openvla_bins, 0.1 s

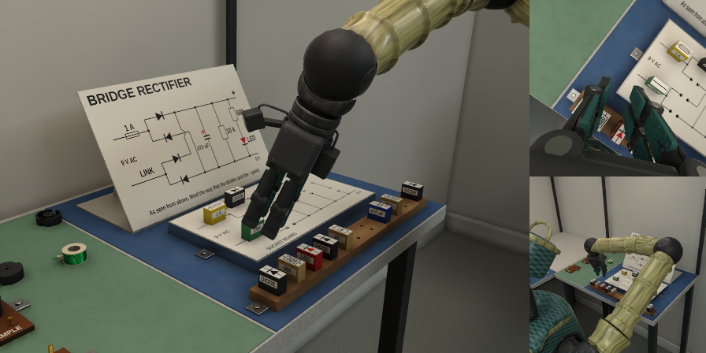R 4 53 774, -37 81 45, 33 -34 88, 29. Camera 410, 2 -93 -36

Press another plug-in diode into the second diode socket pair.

131 137 118 128 146 137 66
